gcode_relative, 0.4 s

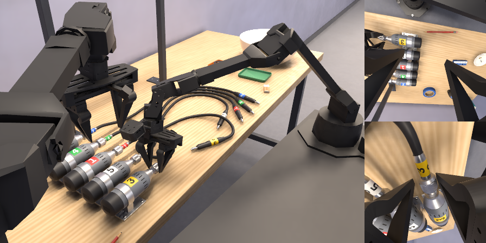R 367 9 47, -12 26 -96, -99 -9 10, 36. L 303 186 284, 1 4 -100, 0 100 4, 66. Camera -145 470 613, 57 -63 -53, -75 -66 0

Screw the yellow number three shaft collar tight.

T1 G91 G1 X-7.0 Y1.2 Z-0.4 A3.8 B-31.4 C-2.3 S35.5
